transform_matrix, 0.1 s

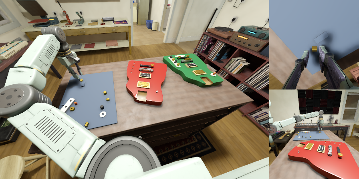R 809 244 71, 0 -1 -100, -80 60 0, 27. Base. Head -14 48. Camera 233 -19 465, 65 -16 -74, -24 -97 0
matrix: -0.598 -0.802 -0.001 0.809 -0.802 0.598 -0.007 0.244 0.007 -0.003 -1.000 0.071; gripper: 0.027
base: 0.000 0.000 0.000
head: -0.243 0.838

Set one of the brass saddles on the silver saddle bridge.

matrix: -0.608 -0.794 0.000 0.809 -0.794 0.608 -0.003 0.246 0.003 -0.002 -1.000 0.068
head: -0.242 0.838
